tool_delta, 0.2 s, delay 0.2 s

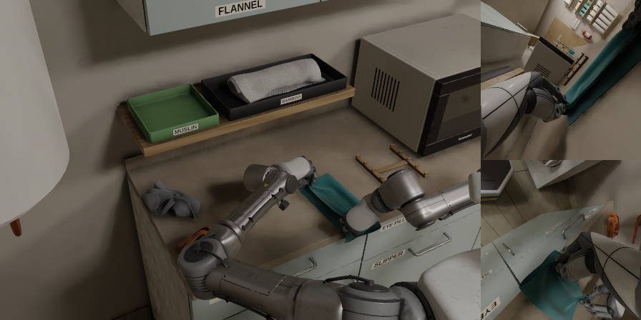R 313 972 982, 3 73 68, -81 41 -41, 0, tips 20 56 130, 28 62 137, 7 54 134, -11 52 132. L 192 968 1158, 24 83 50, -79 47 -40, 0, tips 20 -55 131, 28 -61 136, 6 -55 137, -11 -51 131. Base. Camera 996, 0 61 80, 100 1 0

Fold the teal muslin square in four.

R502500501501500500500t503526484i492471486m499490494r500500500 L500502502500500500500t503473483i493523489m499516491r500499500 B500500500
